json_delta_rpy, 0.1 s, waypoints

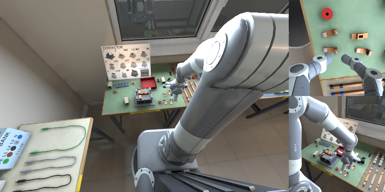R 428 -97 65, 6 0 -100, 99 -9 6, 20, tips 0 -23 176, 30 124 157, 0 20 178, -30 125 157. Base. Head -3 56. Camera 11 152 703, 56 -3 -83, -6 -100 0

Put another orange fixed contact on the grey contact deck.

{"arm": {"position": {"x": 0.1, "y": -0.9, "z": -17.4}, "rotation": {"roll": 0.0, "pitch": 0.1, "yaw": 0.0}, "thumb": {"thumb_x": 0.0, "thumb_y": 0.9, "thumb_z": -0.9}, "index": {"index_x": 0.0, "index_y": 0.3, "index_z": -0.3}, "middle": {"middle_x": 0.0, "middle_y": -0.5, "middle_z": 0.0}, "ring": {"ring_x": 0.0, "ring_y": 0.1, "ring_z": -0.1}}, "base": {"forward": -0.5, "left": 0.0, "turn_left": 0.0}, "head": {"pan": 0.2, "tilt": -0.5}}
